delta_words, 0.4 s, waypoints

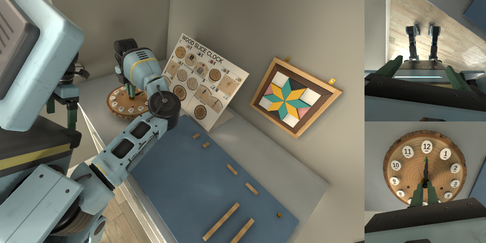R -170 539 653, 0 100 0, 82 0 -58, 12. L -329 448 392, -16 93 -34, 80 -8 -59, 110. Base. Camera 624, 9 73 68, 99 -12 0

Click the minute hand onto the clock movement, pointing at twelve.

R right 1 down 13 away 1 tipaway 0 close 12 L down 1 tipaway 1 B500500500
